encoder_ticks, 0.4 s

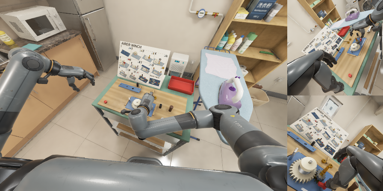R joints 52 29 -92 116 -7 -111 114, 467 9 97, 40 -12 -91, 87 -27 42, 70, tips 17 3 124, 27 89 125, 6 90 125, -13 40 66. L joints -4 61 22 126 86 -84 -18, 460 353 233, 0 0 -100, -71 71 0, 62, tips 17 -7 124, 27 -86 125, 6 -86 125, -13 -40 67. Torso joints 727. Camera 125 6 614, 61 5 -79, 8 -100 0
2641,2376,997,3369,1973,787,3347,70,17,3,124,27,89,125,6,90,125,-13,40,66,1997,2742,2297,3486,3031,1088,1839,62,17,-7,124,27,-86,125,6,-86,125,-13,-40,67,727

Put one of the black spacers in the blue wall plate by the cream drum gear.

2628,2367,969,3326,1958,818,3377,70,17,3,123,28,90,125,6,90,125,-13,40,66,1997,2742,2297,3486,3031,1088,1839,63,17,-7,124,28,-86,125,6,-86,125,-13,-40,67,727
